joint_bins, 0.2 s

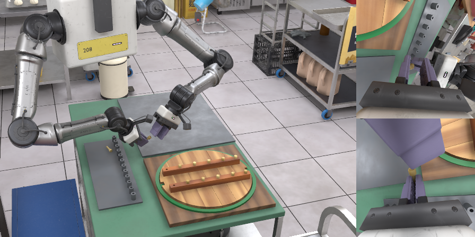R joints 34 28 -81 116 44 -54 10, 299 50 949, 0 64 -77, 94 -26 -22, 6. L joints 28 47 -62 123 65 -56 60, 341 94 992, 0 -64 -77, 0 -77 64, 24. Torso joints 595. Base. Camera 1705 -666 1982, -73 46 -51, 52 85 1

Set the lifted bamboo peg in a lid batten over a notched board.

145 130 119 116 148 153 75 0 128 128 128 128 128 128 128 66 128 128 128 128
